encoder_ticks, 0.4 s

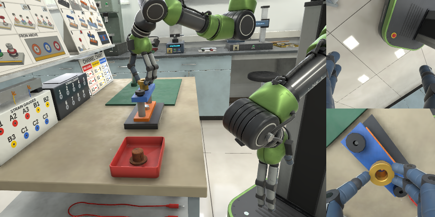R joints 5 10 99 -36 -92 -117, 539 -321 943, 0 2 -100, -27 96 2, 33, tips 0 -25 145, 12 26 146, -12 25 147. L joints -13 27 32 16 -114 25, 418 115 740, -30 7 -95, -94 -19 28, 126, tips 0 75 145, 12 -74 147, -12 -74 147. Torso joints 716. Base. Camera 884 341 1114, -50 -79 -36, -83 55 -5
2102,2162,3171,1640,1000,714,33,0,-25,145,12,26,146,-12,25,147,1901,2360,2409,2230,756,2332,126,0,75,145,12,-74,147,-12,-74,147,716,0,0,2048

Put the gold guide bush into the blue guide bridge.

2101,2154,3140,1640,1033,738,18,0,-11,139,12,12,142,-12,12,143,1901,2360,2409,2230,756,2332,126,0,75,145,12,-74,147,-12,-74,147,716,0,0,2048
